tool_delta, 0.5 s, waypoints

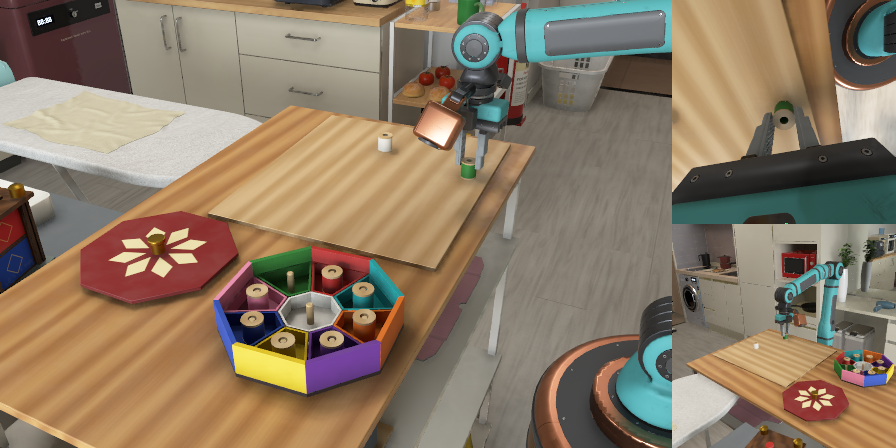R 240 536 1113, 0 100 0, 84 0 -54, 28. Base. Camera 579, -1 52 86, 100 2 0

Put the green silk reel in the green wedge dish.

R499500469500500500472 B500500500
